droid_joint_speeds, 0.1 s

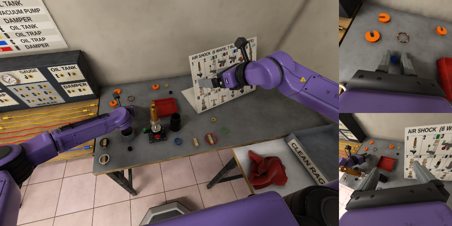R joints 86 89 105 131 65 57 7, 517 -266 288, 71 34 -62, 43 -91 0, 94. L joints 73 29 79 85 2 64 70, 667 97 26, 78 -1 -62, -2 -100 -1, 30. Torso joints 762. Base. Camera 123 -16 650, 59 -13 -80, -22 -98 0

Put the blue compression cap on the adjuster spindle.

[0.00, 0.00, 0.00, 0.00, 0.00, 0.00, 0.00, 0.00, -0.01, 0.01, -0.01, 0.00, -0.01, -0.01, 0.02, 0.68, 0.000, 0.000, 0.000, 0.00]
